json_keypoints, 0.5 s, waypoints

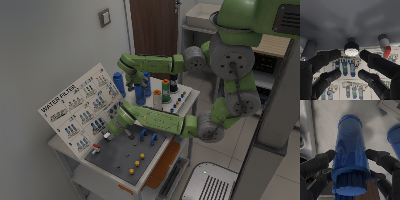R 572 -38 134, 11 -46 -88, 97 25 -1, 43, tips 19 -29 147, 18 31 146, -18 31 147, -18 -29 146. L 527 289 106, 56 -10 -82, 18 98 0, 28, tips 18 22 147, 18 -22 147, -18 -22 147, -18 22 147. Base. Camera -12 793 912, 40 -64 -66, -87 -49 -5
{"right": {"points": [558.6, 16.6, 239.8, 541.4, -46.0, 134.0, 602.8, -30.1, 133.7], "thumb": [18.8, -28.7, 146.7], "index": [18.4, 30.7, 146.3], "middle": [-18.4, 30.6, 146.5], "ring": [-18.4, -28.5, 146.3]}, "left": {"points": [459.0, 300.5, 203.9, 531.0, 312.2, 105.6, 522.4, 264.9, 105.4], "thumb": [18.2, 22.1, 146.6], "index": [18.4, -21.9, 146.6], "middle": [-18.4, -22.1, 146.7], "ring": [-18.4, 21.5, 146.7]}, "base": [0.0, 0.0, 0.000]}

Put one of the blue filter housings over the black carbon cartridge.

{"right": {"points": [533.2, 13.2, 297.4, 526.8, -47.8, 191.6, 572.4, -33.5, 191.3], "thumb": [18.3, -10.1, 140.3], "index": [18.4, 4.9, 138.1], "middle": [-18.4, 3.9, 138.0], "ring": [-18.4, -5.2, 139.1]}, "left": {"points": [458.7, 300.2, 204.1, 530.8, 312.2, 105.9, 522.1, 264.5, 105.6], "thumb": [18.2, 22.3, 146.7], "index": [18.4, -22.2, 146.7], "middle": [-18.4, -22.2, 146.7], "ring": [-18.4, 21.7, 146.7]}, "base": [0.1, 0.1, 0.000]}
